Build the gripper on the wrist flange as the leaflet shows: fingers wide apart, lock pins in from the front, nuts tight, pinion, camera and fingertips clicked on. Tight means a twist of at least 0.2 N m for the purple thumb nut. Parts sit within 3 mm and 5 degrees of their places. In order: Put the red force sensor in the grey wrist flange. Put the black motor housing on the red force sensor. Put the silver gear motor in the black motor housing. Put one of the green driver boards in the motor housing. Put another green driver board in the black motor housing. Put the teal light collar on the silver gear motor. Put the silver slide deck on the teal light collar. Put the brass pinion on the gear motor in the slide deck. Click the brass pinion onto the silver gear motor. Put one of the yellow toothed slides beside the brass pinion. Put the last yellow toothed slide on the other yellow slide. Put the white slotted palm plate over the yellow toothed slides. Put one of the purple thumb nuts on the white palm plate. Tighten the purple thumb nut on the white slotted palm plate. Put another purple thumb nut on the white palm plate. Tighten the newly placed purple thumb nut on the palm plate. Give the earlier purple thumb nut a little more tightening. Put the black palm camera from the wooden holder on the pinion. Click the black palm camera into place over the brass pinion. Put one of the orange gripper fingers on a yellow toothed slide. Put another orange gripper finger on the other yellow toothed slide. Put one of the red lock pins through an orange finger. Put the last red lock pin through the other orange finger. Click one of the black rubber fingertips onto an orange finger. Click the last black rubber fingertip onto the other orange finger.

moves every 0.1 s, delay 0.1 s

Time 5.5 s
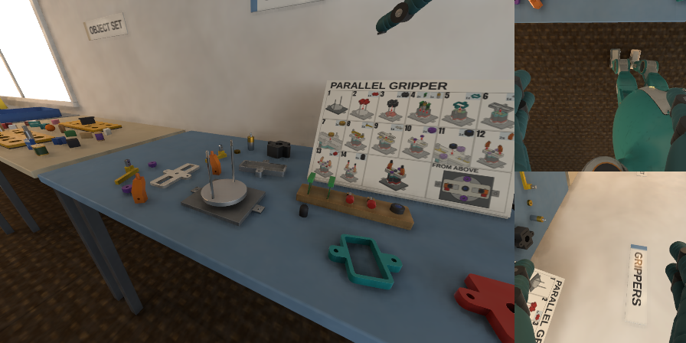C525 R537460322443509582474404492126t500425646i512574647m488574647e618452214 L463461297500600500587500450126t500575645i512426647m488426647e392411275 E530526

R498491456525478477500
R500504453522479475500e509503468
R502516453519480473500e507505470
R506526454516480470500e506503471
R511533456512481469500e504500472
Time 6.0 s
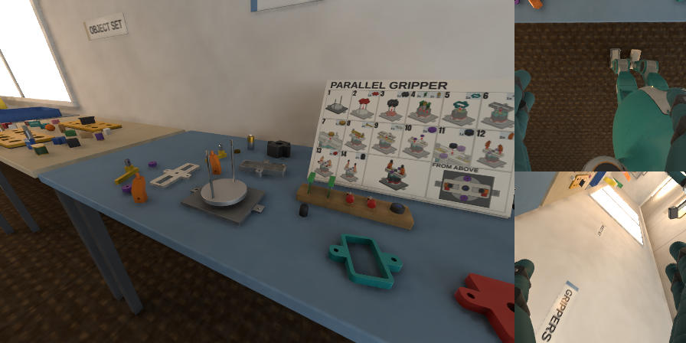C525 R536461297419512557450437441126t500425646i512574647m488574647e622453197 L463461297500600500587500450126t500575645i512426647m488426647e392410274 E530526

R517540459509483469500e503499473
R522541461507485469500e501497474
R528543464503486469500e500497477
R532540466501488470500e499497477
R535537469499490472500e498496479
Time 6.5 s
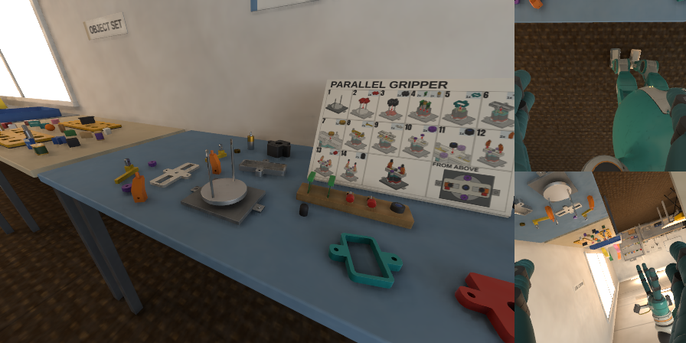C525 R548483274423553536446477419126t500425646i512574647m488574647e623452182 L463461297500600500587500450126t500575645i512426647m488426647e392410275 E530526

R538534471497491473500e498495482
R538529474496492475500e498494484
R537524476496494477500e498498485
R535518479496495479500
R532515481495496482500 L500500500
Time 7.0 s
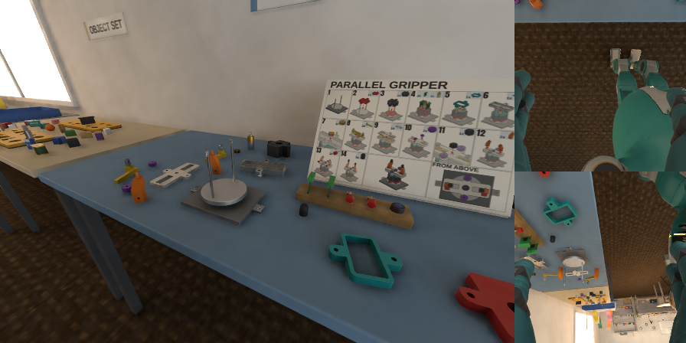C525 R570500259452584524452497412126t500425646i512574647m488574647e621450173 L463461297500600500587500450126t500575645i512426647m488426647e392410274 E530526

R527511483495498485500
R522508486496499488500
R517506490497499491500
R512503493498499494500
R506501496499499497500
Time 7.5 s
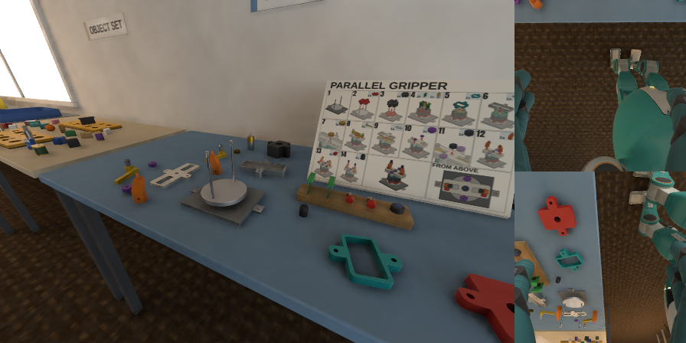C525 R583506251471594516455502411126t500425646i512574647m488574647e620448169 L463461297500600500587500450126t500575645i512426647m488426647e392410274 E530526

hold
hold
hold
L500500500500499500500
L499501502500497500500
L497502505500495499500
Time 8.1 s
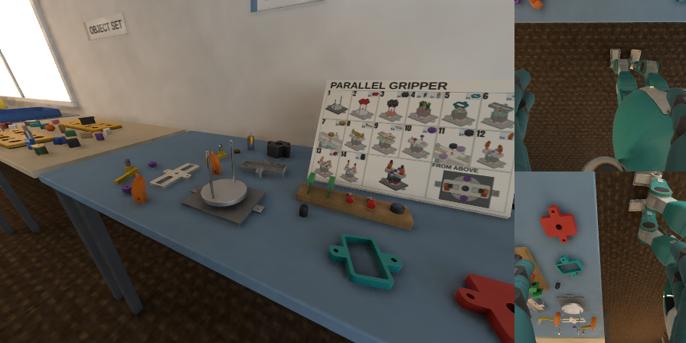C525 R584506250473595515456502410126t500425646i512574647m488574647e620448169 L463461297500600500587500451126t500575645i512426647m488426647e392410274 E530526

L494503508500491497500
L492505510500487496500e489510500
L492507513500485496500e488510500
L492509514499482495500e487513502
R501500500 L491511515499480494500e485516503
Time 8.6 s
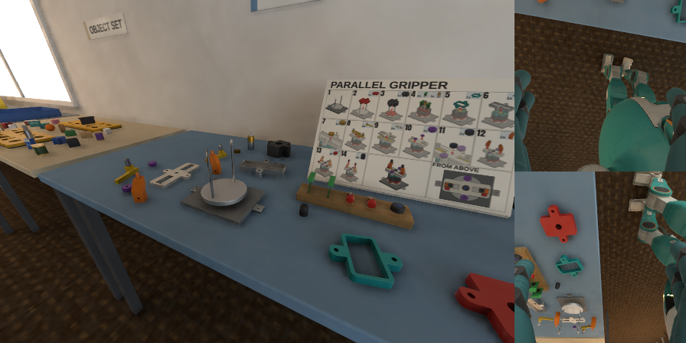C525 R584506250473595515456502410126t500425646i512574647m488574647e620448169 L460463303506600500596494471126t500575645i512426647m488426647e387416275 E530526

L491515517498478494500e485519505
L492517517497477494500e486520507
L495520516495476494500
L498521515494476494500e489523511
L501525514493477495500e491525514
